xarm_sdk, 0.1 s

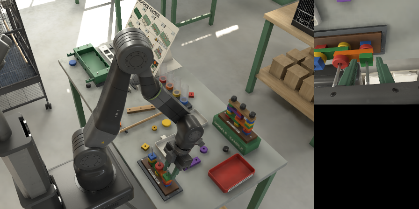R 305 -163 94, -34 -1 -94, 3 -100 0, 36. Base. Camera -89 -707 1143, 37 60 -71, 86 -51 1
arm.set_servo_cartesian([305.0, -163.3, 93.6, -179.9, 20.2, 1.7])
arm.set_gripper_position(280)
base.move(0.0, 0.0, 0.0)

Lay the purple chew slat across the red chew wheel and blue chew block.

arm.set_servo_cartesian([329.9, -157.4, 110.3, -179.9, 20.2, 1.2])
arm.set_gripper_position(326)
